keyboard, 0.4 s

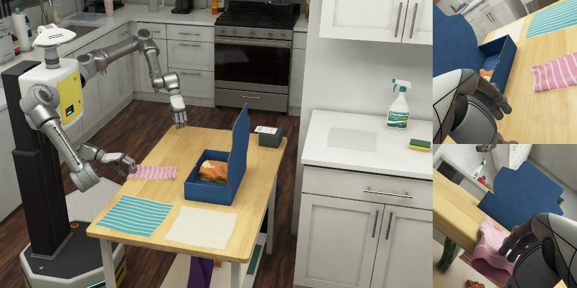R -436 1248 2165, 55 83 -9, 82 -56 -13, 47, tips 13 19 134, 25 83 135, 6 82 136, -11 83 132. L -205 1073 2357, 0 100 0, -39 0 92, 40, tips 14 -23 134, 25 -79 135, 7 -79 135, -11 -79 131. Base. Camera 1245, 0 45 89, 100 0 0

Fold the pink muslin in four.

R> d3 s1 x1 middle 1 0 -1 L> x1
